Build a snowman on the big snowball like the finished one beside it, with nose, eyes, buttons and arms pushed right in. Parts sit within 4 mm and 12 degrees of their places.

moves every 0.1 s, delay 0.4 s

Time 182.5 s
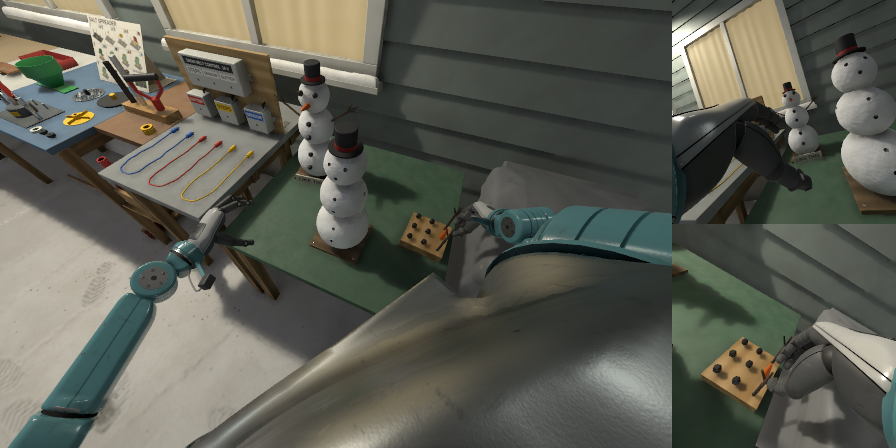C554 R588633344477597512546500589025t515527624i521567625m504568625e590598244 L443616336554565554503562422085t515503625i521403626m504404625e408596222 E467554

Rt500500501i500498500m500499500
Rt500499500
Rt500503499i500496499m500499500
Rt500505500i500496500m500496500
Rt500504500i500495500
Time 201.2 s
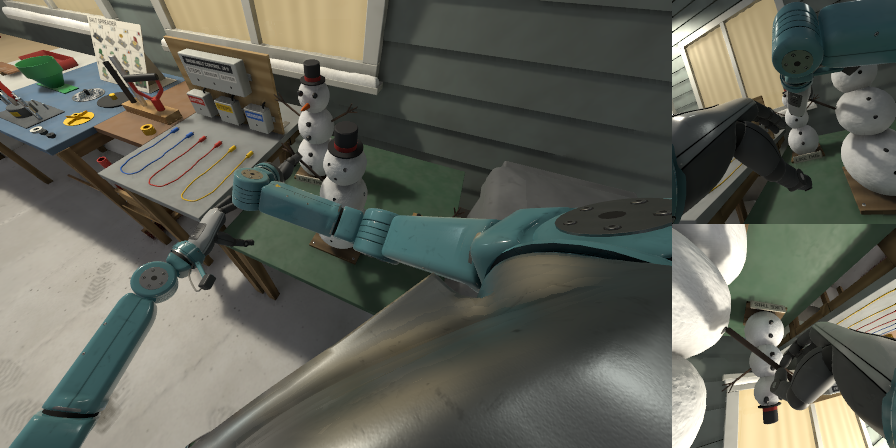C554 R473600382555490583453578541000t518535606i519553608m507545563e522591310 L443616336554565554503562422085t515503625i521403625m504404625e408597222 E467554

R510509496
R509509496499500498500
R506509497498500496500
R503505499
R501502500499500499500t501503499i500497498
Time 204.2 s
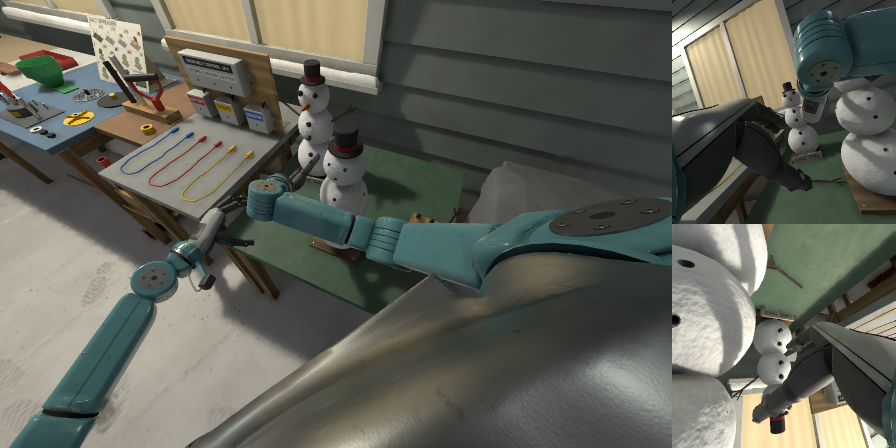C554 R480606379555490583456580539071t516488623i516605624m507544574e528596308 L444616336554565554503562422085t515503625i521403625m504404625e408597222 E467554

R500500498t500501500i500498501
R501502490500501503500t500506502i500490502
R501505478499503506500t500511501i500487501
R501508465499504509500t500515501i500486501
R503510456499504512500t500512500i500489500
R507511451499505514500t500510500i500488500
R512513450498506516500t500512500i500489500
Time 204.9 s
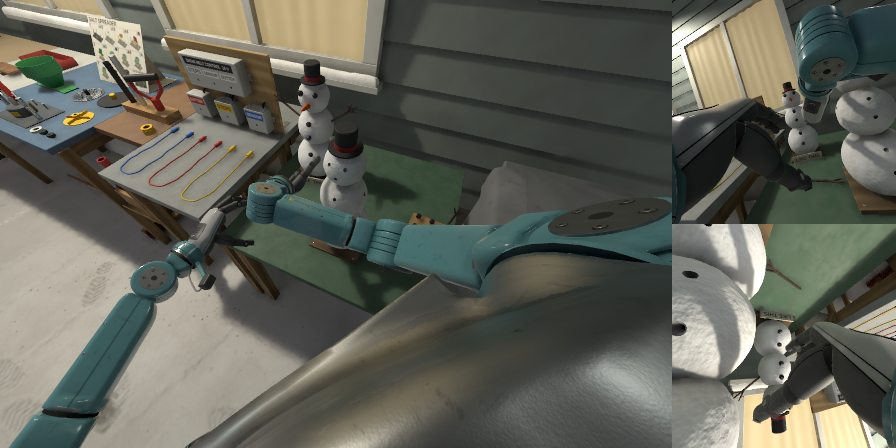C554 R481607376556491582454579540066t515491624i515599625m507544574e529596308 L444616336554565554503562422085t515503625i521403626m504404625e408597222 E467554

R518515454498508516500t500512500i500489500
R525517461498508516500t500511500i500489500
R533519469498509516500t500509500i500495500
R538520476497510516500t500505500i500498500e538510479
R543519485498510515500t500502499i500495499
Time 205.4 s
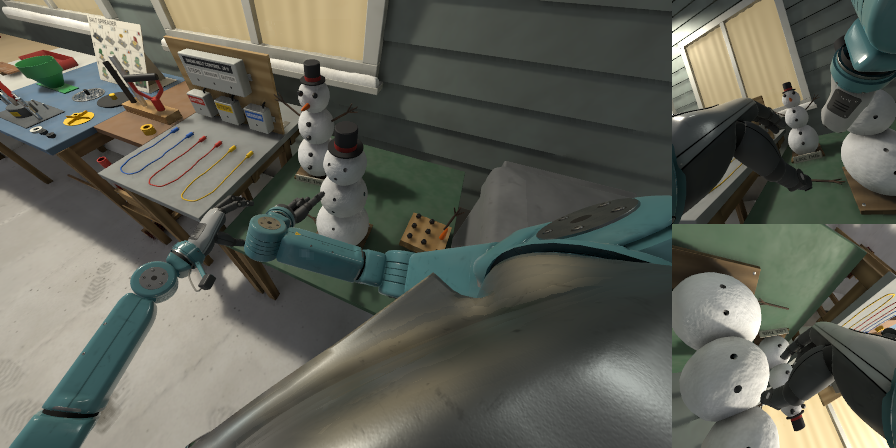C554 R485613352563509577439567542037t515510625i515580626m507544574e534605295 L444616336554565554503562422085t515503625i521403625m504404625e408597222 E467554

R546519492499511515500i500497500
R548518499499511515500i500499500
R549518505499511515500t500504500i500497500
R550518511499511515500t500501501i499500500
R550517516500511515500i500498500
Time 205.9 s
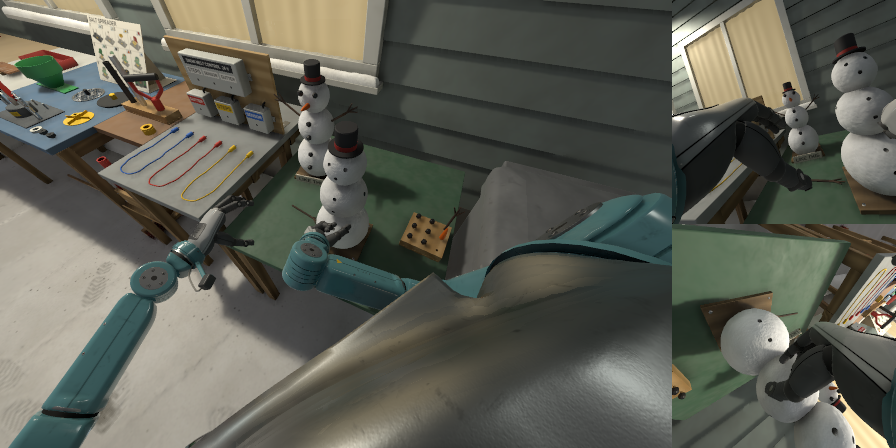C554 R504624338569531565430549551022t515520624i515570625m507544574e552611282 L444616336554565554503562422085t515503625i521403625m504404625e408597222 E467554

R548518521500511515500t500504499i500496499m500500499
R546519524500511515500t500502500i500501500m500500501
R544520527499510515500
R542520528499509515500
R540521528500509516500
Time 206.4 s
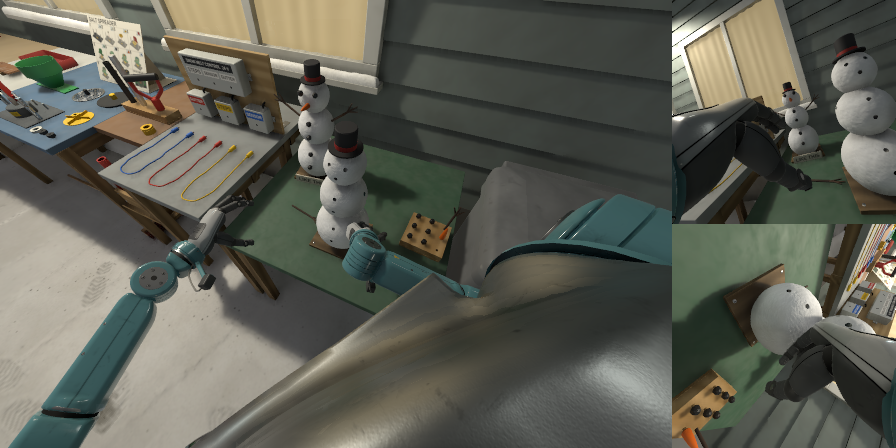C554 R531634342569552550430530565020t515521625i515569625m507544574e577607275 L444616336554565554503562422085t515503625i521403625m504404625e408597222 E467554

R538521528500509516500e519487501
R535520526500509516500e515489503
R532520524500508515500
R525521518500506511500
R518519513500503506500
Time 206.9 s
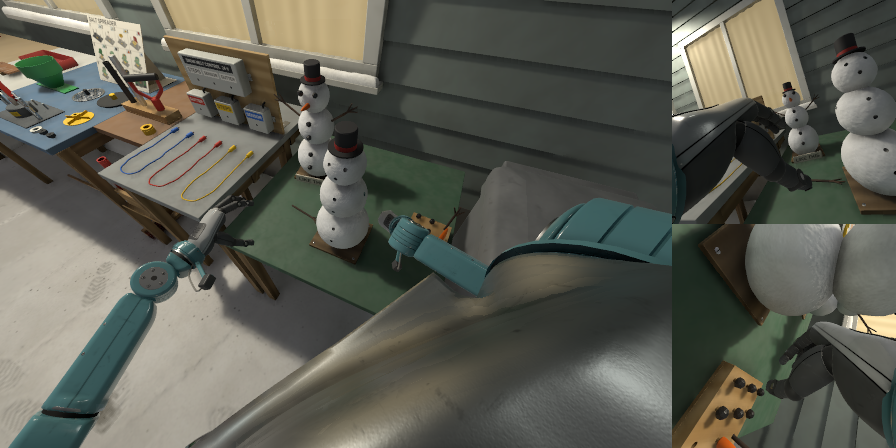C554 R553646356559571538437512577019t515523624i515570625m507544575e592599273 L444616336554565554503562422085t515503625i521403626m504404625e408597222 E467554

R510512507500501503500
R504505503
hold
R500501500
hold
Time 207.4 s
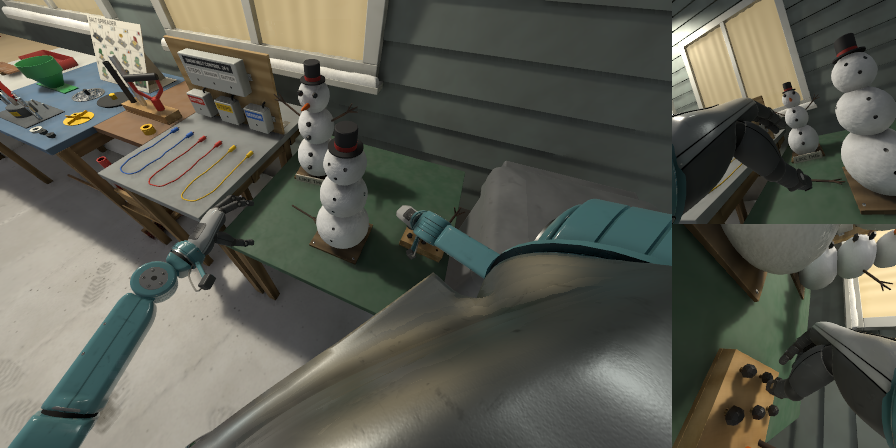C554 R566657366548582531445500583019t515523624i515570625m507544575e597596274 L444616336554565554503562422085t515503625i521403625m504404625e408596222 E467554

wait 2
R502504501501500499500
R504509502t500501500i500499500
R504509503
R504508502501500500500
R504507502t500505499i500496499m500500499
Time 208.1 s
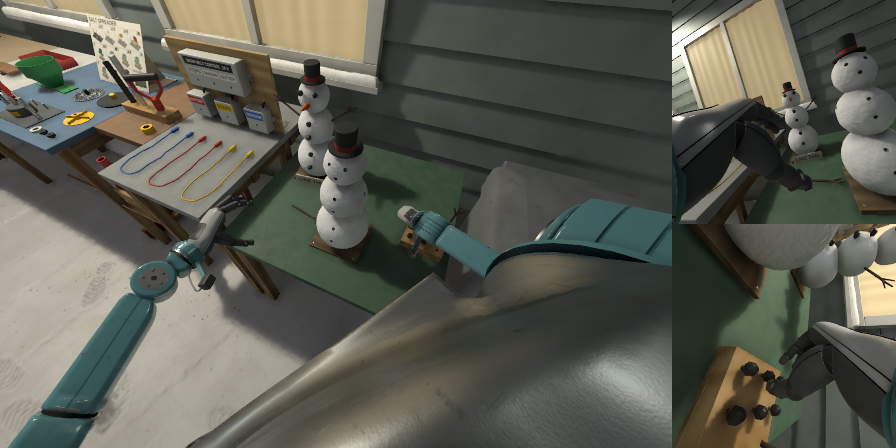C554 R567658366547582531445500583019t515523624i515570625m507544575e597596275 L444616336554565554503562422085t515503625i521403625m504404625e408596222 E467554

R504506502t500501500i500499500m499500500
R502503502
hold
hold
Rt500502500i500497500
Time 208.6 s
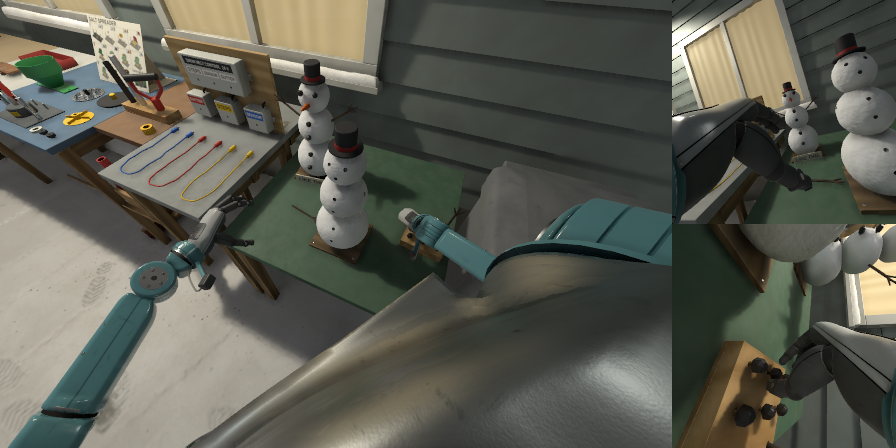C554 R569662367548581533445499583017t516525624i515568625m507544574e595597274 L444616336554565554503562422085t515503625i521403625m504404625e408596222 E467554

Rt500505500i500495500
hold
Rt500505500i500495500
Rt500504500i500495500
Rt499504500i500495500
Rt499500500i500498500
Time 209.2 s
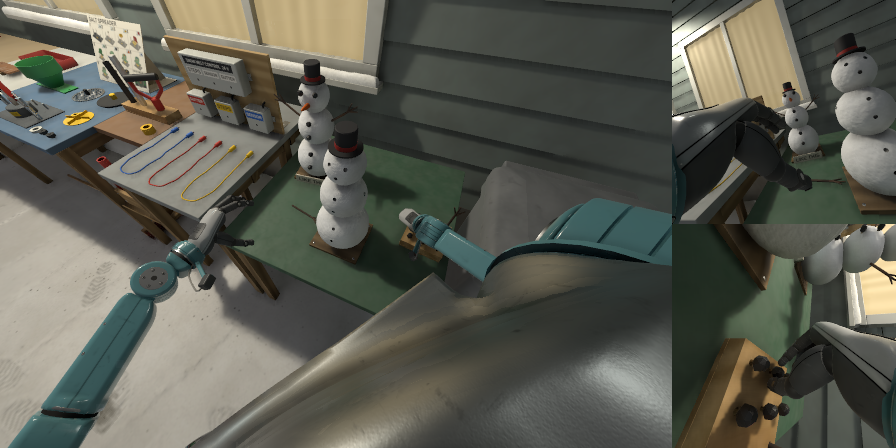C554 R569663368548581533445499583011t516528624i516565626m506544574e595597275 L444616336554565554503562422085t515503625i521403625m504404625e408596222 E467554

Rt500507498i501493498m500500499
Rt501514495i502486495m501500497
Rt502520493i503481492
R500498500m500500497
R500490500t502519494i503481493m500500497
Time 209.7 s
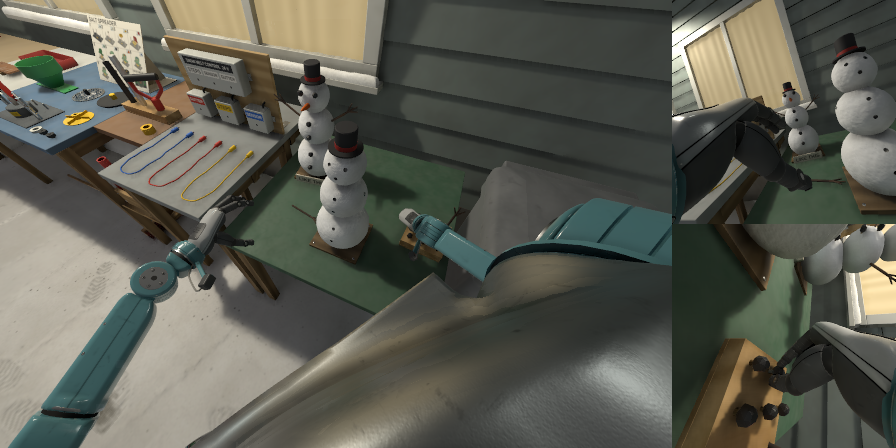C554 R569663368548581533445499583007t515531625i516561626m506544574e595597275 L444616336554565554503562422085t515503625i521403625m504404625e408596222 E467554

R500481500t502520493m500500497
R499475499i503482493m500500497
R497472498501500499500
R490467496503499497500m500500497
R483463493506499496500
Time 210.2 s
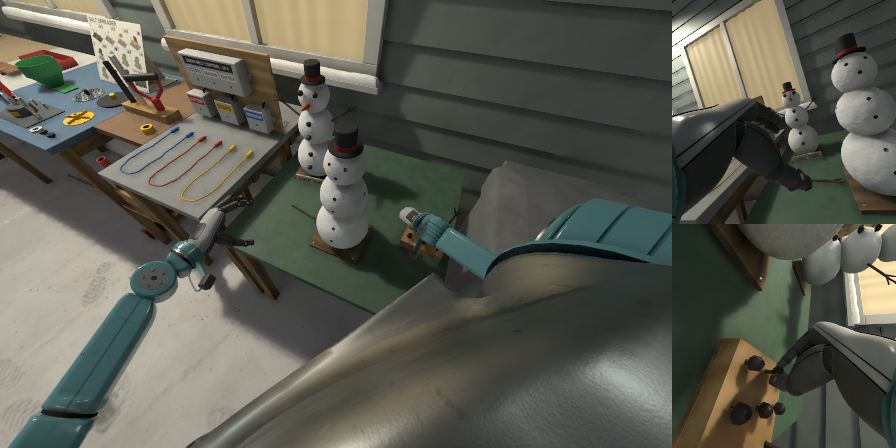C554 R569660368548581533445499583004t515533624i516559625m506544570e596597275 L444616336554565554503562422085t515503625i521403625m504404625e408596222 E467554

R477461489509500496500
R472461485511500495500m500500497
R468462482512500495500
R467463481513500496500e484512487
R467465480513499497500
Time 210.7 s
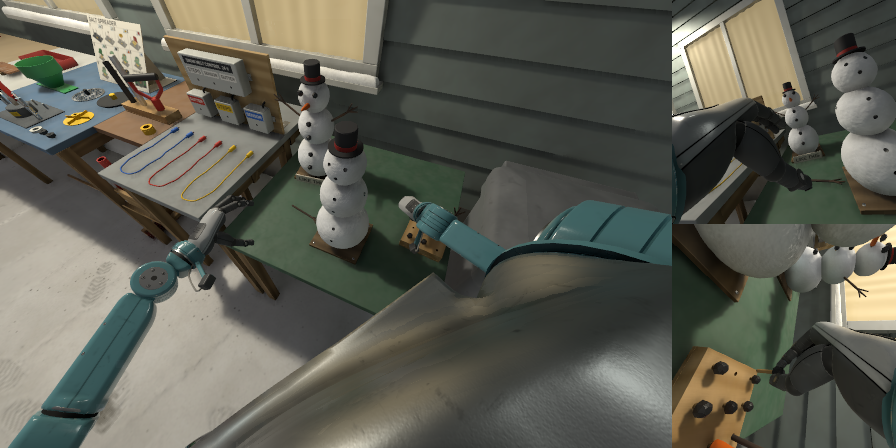C554 R564642366551577538444496583004t515533624i516559625m507544566e600594273 L444616336554565554503562422085t515503625i521403626m504404625e408596222 E467554

R466467479514499497500
R466468478515499497500
R466467477515499498500
R466467477516498498500
R466468478517498499500e479509488
